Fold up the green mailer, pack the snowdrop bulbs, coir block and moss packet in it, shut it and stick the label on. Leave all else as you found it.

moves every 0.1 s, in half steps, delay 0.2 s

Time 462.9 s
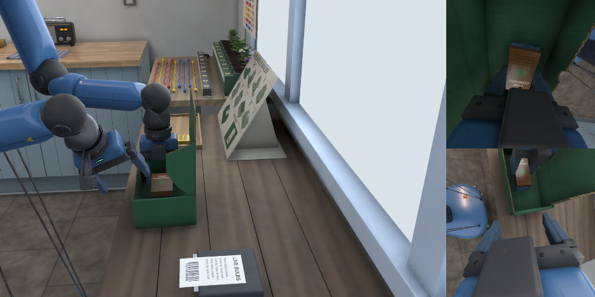C524 R445611455528582550592463509089e350574432 L458638499500600500401500489055e384572528

L500500500
L500500500500500500523
hold
hold
hold
hold
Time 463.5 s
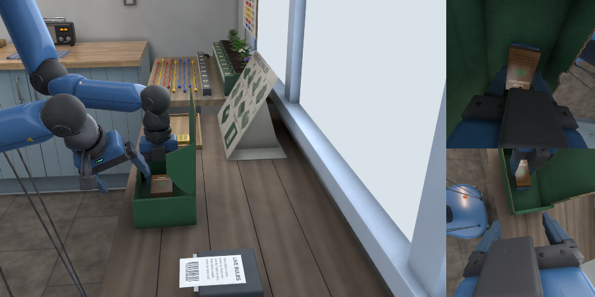C524 R445611455528582550592463509089e350574432 L458638499500600500401500489056e384572528

hold
L500492500
L500452500
L499414506500498500500
L495422530500488500500
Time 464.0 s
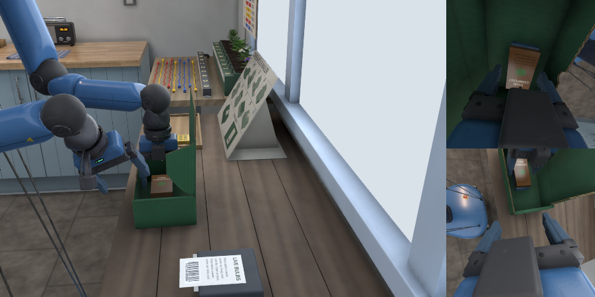C524 R445611455528582550592463509089e350574432 L458636499500600500401500489078e384572528

L489450559500476502500
L486478577500468502500
L485494583500466500500
L484500585500466500500
L485500585502466500500
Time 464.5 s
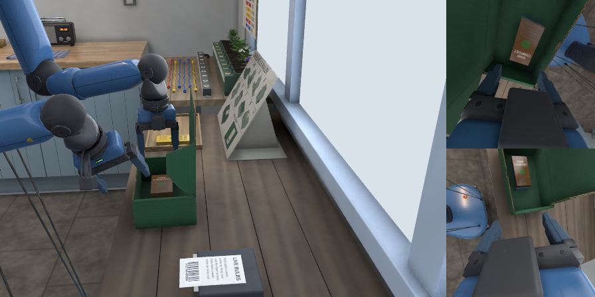C524 R445611455528582550592463509089e350574432 L455622512500600500404500471078e380573532

L485500583502466500500
L485500583502466500500
L485502581502466500500
L488502579500466500500
L493500575500466500500
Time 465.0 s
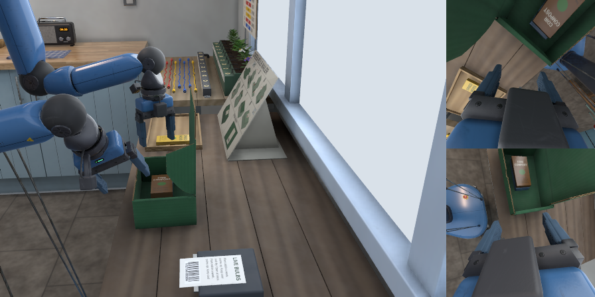C524 R445611455528582550592463509089e350574432 L451622535500600500419500441078e372575537

L499500568502466500500
L507502562502466500500
L510502558502466500500
L510500556502466500500
L511500554500468500500
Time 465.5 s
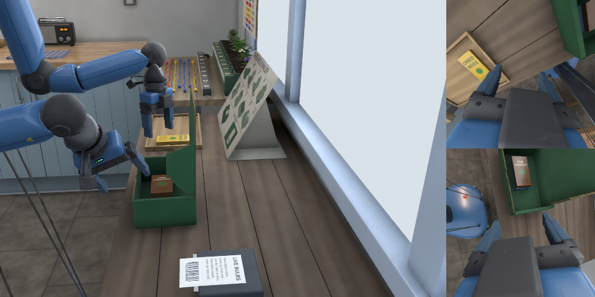C524 R445611455528582550592463509089e350574432 L450622554500600500442500418078e372575540

L510502556500468500500
L512500557502466499500
L510500556502466499500
L510500556500466500500
L511502554500466500500
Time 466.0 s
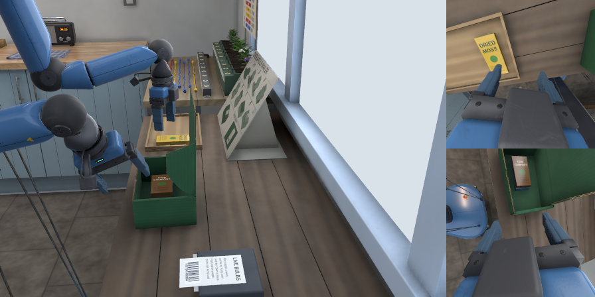C524 R445611455528582550592463509089e350574432 L453623570500600500471500404078e377574544

L511500554500466500500
L510500556500466500500
L511500552502468500500
L506500533502480500500
hold
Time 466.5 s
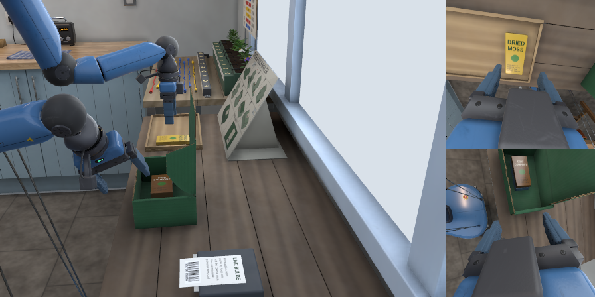C524 R445611455528582550592463509089e350574432 L456623585500600500503500400078e384572550

hold
hold
hold
L500530500500502500500
L502560500
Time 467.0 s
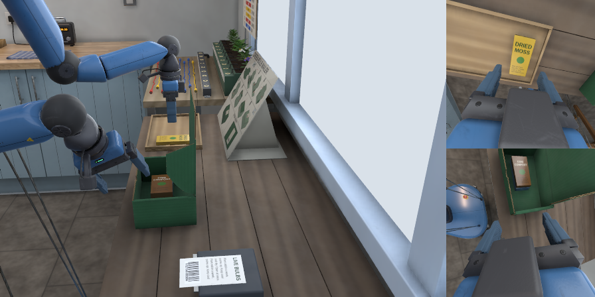C524 R445611455528582550592463509089e350574432 L456623588500600500509500400078e386571552

L500566500500502498500
L502560500
L500548500
L500536500
L500530500
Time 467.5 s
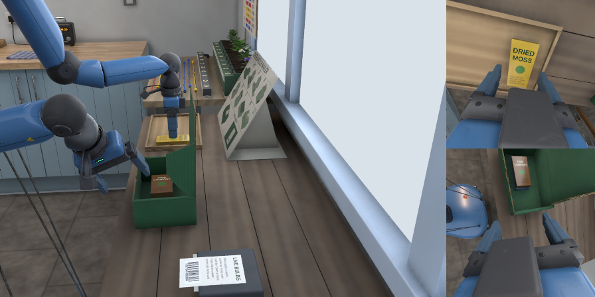C524 R446611455528582550592463509089e350574432 L457638588500600500508500400078e386571552

L500526500
L500514500
hold
hold
L498500500500500500472
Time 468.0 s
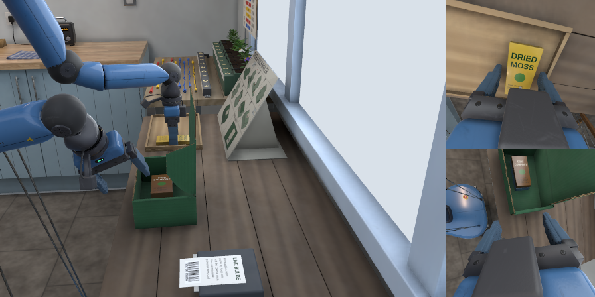C524 R445611455528582550592463509089e350574432 L457645588500600500508500400078e386571552

hold
hold
hold
hold
hold
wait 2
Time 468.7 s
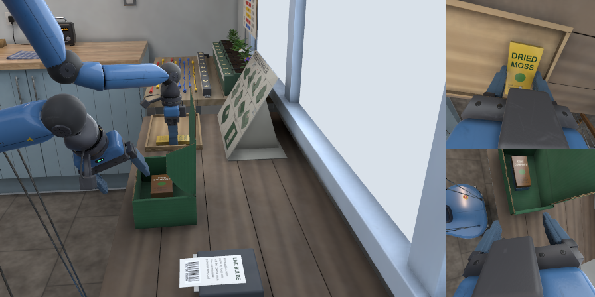C524 R445611455528582550592463509089e350574432 L457645588500600500508500400055e386571552

L500494498500502500493
L500466500500504500504
L500436500500510500500
L499414498500518500500
L496408491500526502500
L494428476500532502500
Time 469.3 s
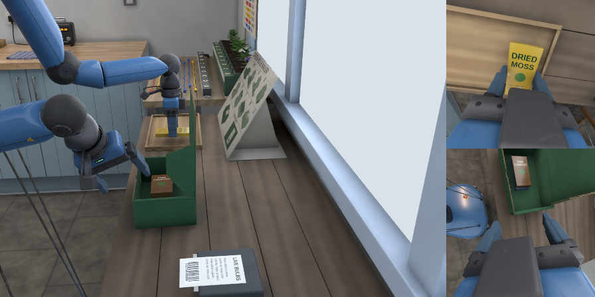C524 R446611455528582550592463509089e350574432 L457635588501600501502501400054e385571551

L493456463500534502500
L490478450500534500500
L488494441500532500500
L487502439500532502500
L487500439498532500500
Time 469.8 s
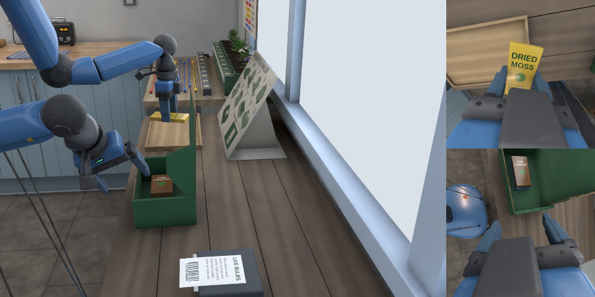C524 R446611455528582550592463509089e350574432 L455621578501600501472501404054e382572548

L488500441498532500500
L486502441500534500500
L487500439500534500500
L487500439500532500500
L489500439500532500500
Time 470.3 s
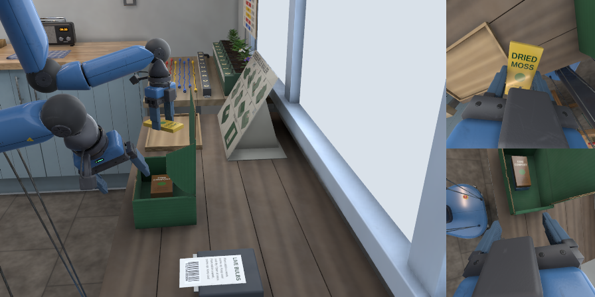C524 R445611455528582550592463509089e350574432 L451621562501600501444501417054e375574542

L492502436498532501500
L495502431498532501500
L501504424500532500500
L507504417500532500500
L513504410498534500500
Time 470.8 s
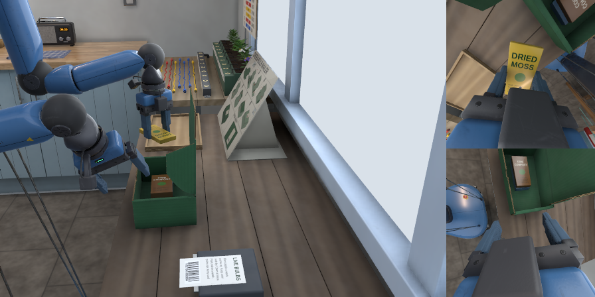C524 R445611455528582550592463509089e350574432 L450622543500600500421500438054e371575539

L516504407498534500500
L518504406500532500500
L518504406500532500500
L518504406498532500500
L518504406498532500500
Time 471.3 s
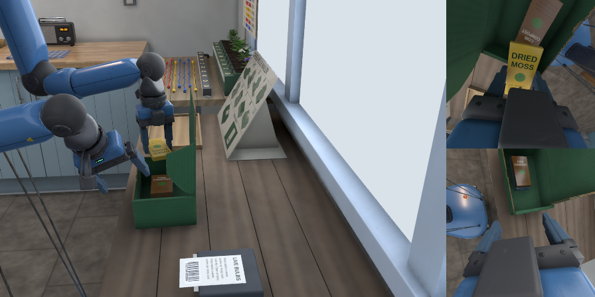C524 R445611455528582550592463509089e350574432 L454623518500600501406501466054e375575535

L516502413498530500500
L510500447498518500500
L503500482
hold
L499500504500500500500
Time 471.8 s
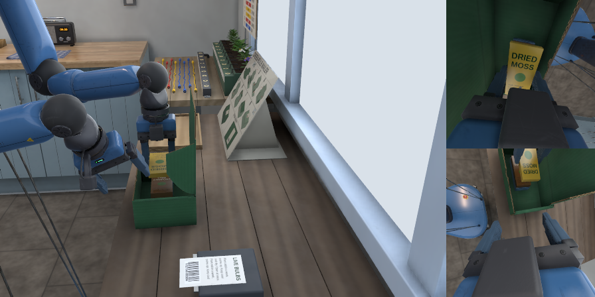C524 R446611455528582550592463509089e350574432 L457624498501600500401501489054e383572528

L500504502
L501532502
L503560503500500502500
L501556502
L502536500
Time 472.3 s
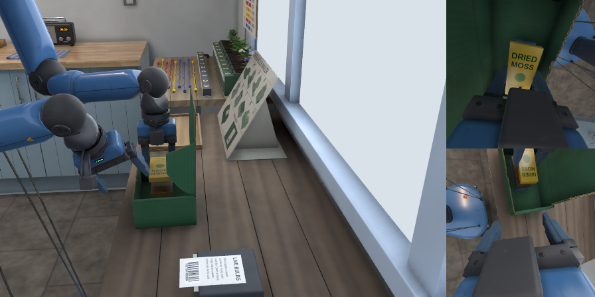C524 R445611455528582550592463509089e350574432 L457629499500600500401500489054e383572528

L500516502
hold
hold
hold
L500500500500500500516
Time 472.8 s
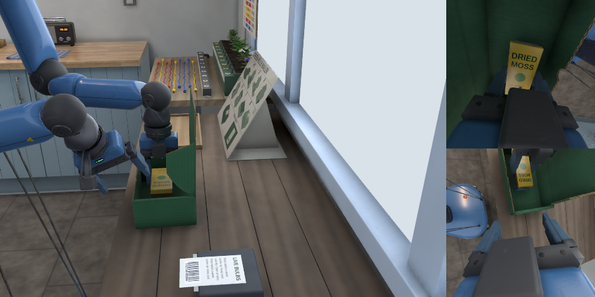C524 R445611455528582550592463509089e350574432 L458636499500600500401500489054e384572528

hold
hold
hold
hold
hold
L500492500
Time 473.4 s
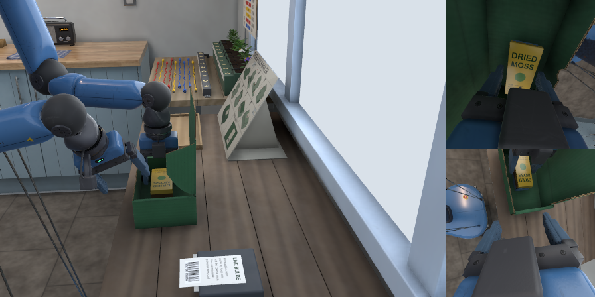C524 R445611455528582550592463509089e350574432 L458636499500600500401500489070e384572528

L500456500
L499422506498500500500
L493430535490496498500
L487458567480494497500
L484482587474492495500
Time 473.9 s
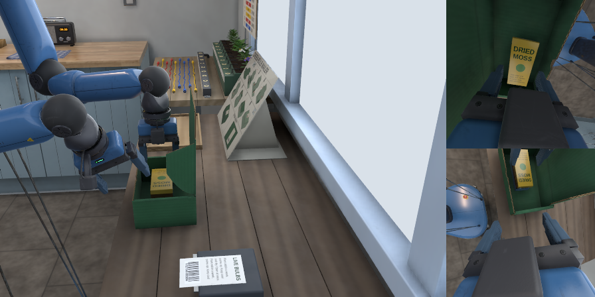C524 R446611455528582550592463509089e350574432 L458625500501600498401500489070e383572529

L484496595473492493500
L483500597473492493500
L484498595470492495500
L485496591470492495500
L489492590473492493500
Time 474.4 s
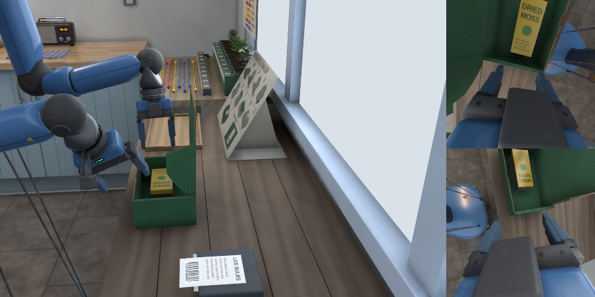C524 R445611456528582550592463509089e350574432 L453621525507596474402502481070e371575538

L493484583473490493500
L501474579472490495500
L506466572472492495500
L512458565471492493500
L515454562470492495500
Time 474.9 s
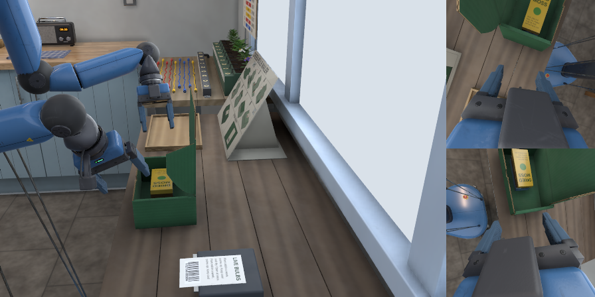C524 R445611455528582550592463509089e350574432 L451617548516585449404502472070e369575543

L514454557472492495500
L508472535
L501492511496498499500
L500498500
L500498498500500500500
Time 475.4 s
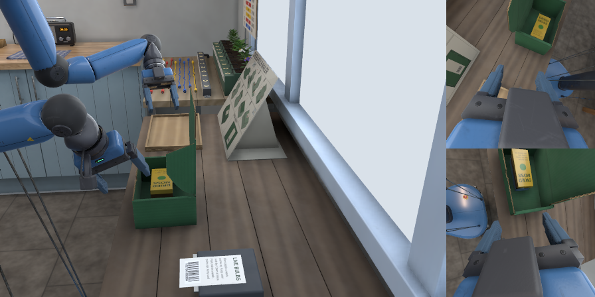C524 R446611455528582550592463509089e350574432 L454607561524571434406500466070e377573552

B500499500
B497493501
B493484503
B490473504
B487466505
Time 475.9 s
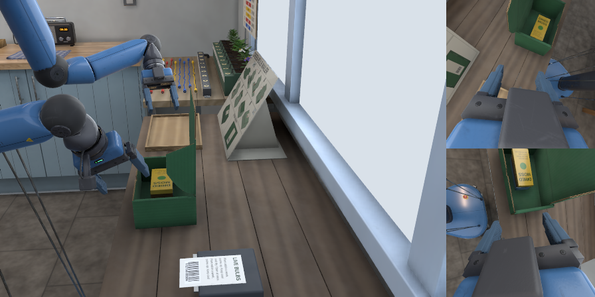C524 R445611454528582550592463510089e350574431 L454607560524571433406500466070e377573551

B485462506
B485464506
B488470505
L502504509 B492479503
B497490502
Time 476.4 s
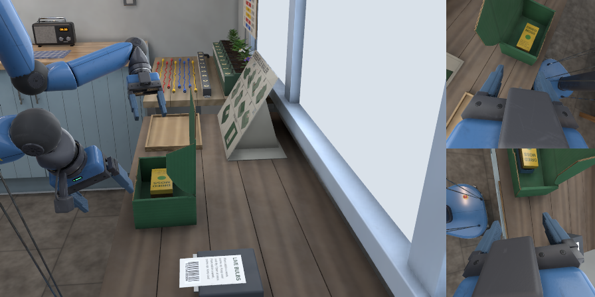C524 R439611435527582551592463511089e346574413 L446606541525571435407500464070e370573533

hold
hold
hold
hold
hold
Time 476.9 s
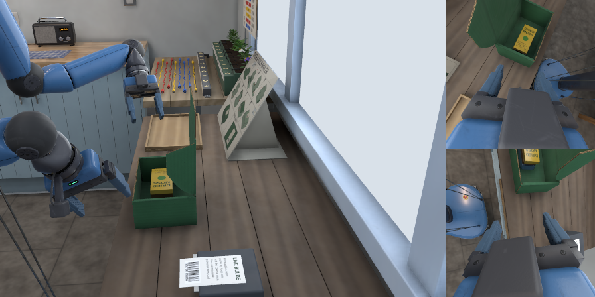C524 R439611434526582551592463512089e345574407 L445607540526571434407500464070e368573528

hold
hold
hold
hold
R526510532499500512500 L529506506492500498460
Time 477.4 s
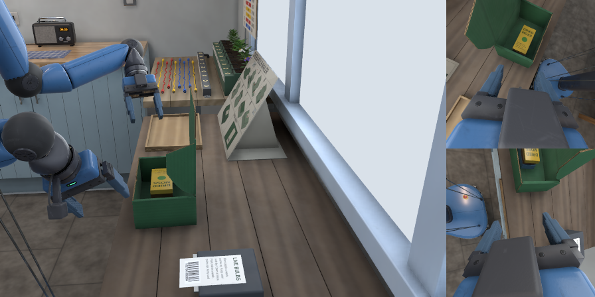C524 R439611432526582551592463512089e344574407 L445607539526571434407500464070e368573528

R552520558497500524500 L556510508485500494460
R565522571496500528500 L569512507483500493460
R567522571496502528500 L572514510483500493460
R563522572497502526500 L570514512481500493460
R557522568497502526500 L565512512481498493461
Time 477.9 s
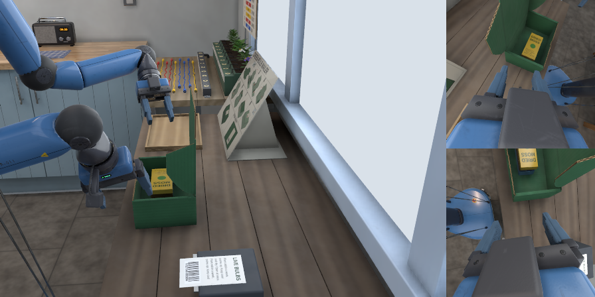C524 R450615445512586549597479512089e361576406 L456609541528563427407500464046e375570533

R544524556498500522500 L561510511483498493500
R532528540500500515500 L559510511485500494500
R521534523500502508500 L552508498487500494500
R510536509 L544508485489498495500
R502538501500500500500 L529506471492498498500
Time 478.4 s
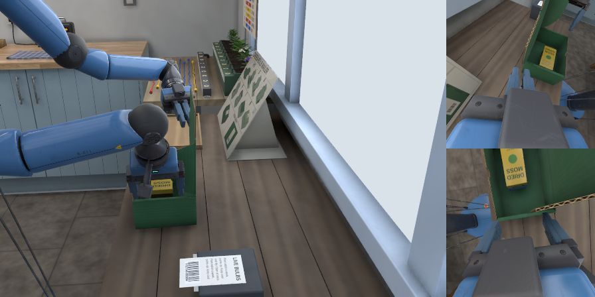C524 R462623461495588547599499512089e387573412 L474613544532547418407500464004e393558546

R499534498 L520502460496500499500
R499522498 L509502467
hold
hold
R498520499
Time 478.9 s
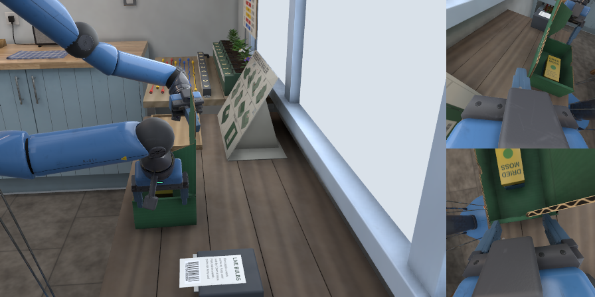C524 R463629461495588548599500511089e390571413 L480613536533542416407500464000e402551547

hold
hold
hold
L506504500
hold
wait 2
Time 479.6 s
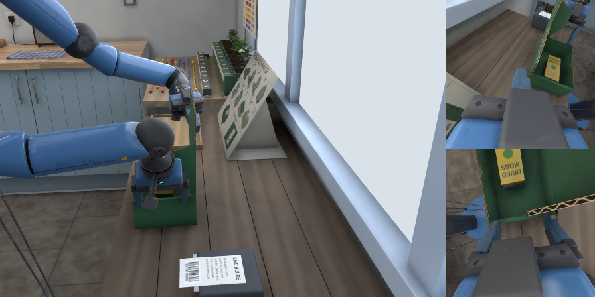C524 R463629461495588548599500511089e390572413 L480614536533542416407500464000e402551547

L485500500
L465500498
L453502489
L450502477
L457502467
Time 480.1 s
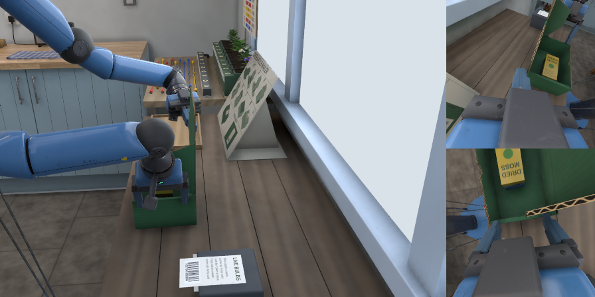C524 R463629461495588548599500511089e390572413 L476614536533543416407500464000e397557545

L468502458
L477502450
L487500444
L500498442
L509496440
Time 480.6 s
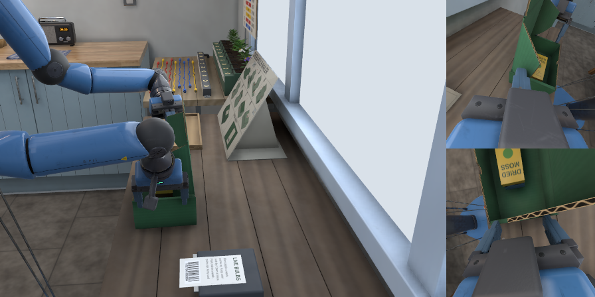C524 R463629461495588548599500511089e390572413 L465614528533543416407500463000e382568534

L520494443498500499500
L529494450
L539498459
L542504468
L541506480
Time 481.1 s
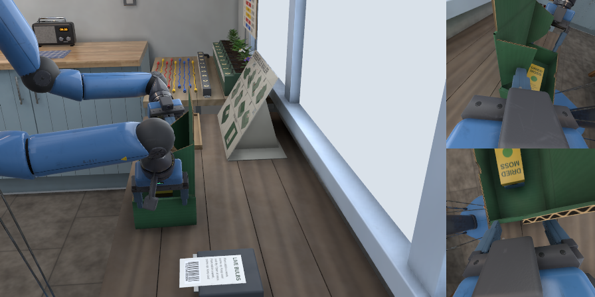C524 R463629461495588548599500511089e390572413 L468612513533542416407500463000e379570528

L536506490
L526504497
L508502500
L477500506
L451500517
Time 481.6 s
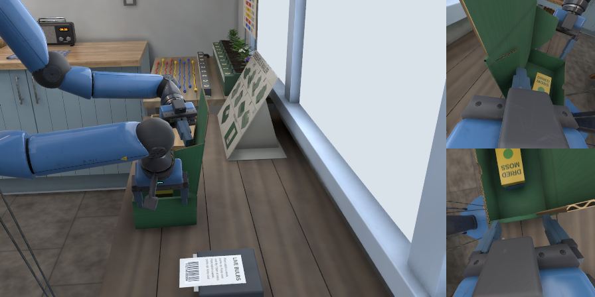C524 R463629462495588548599500511089e390572413 L477613508533542415407500464000e387567528

L442504535
L445504553
L466500567
L488498571
L499498548
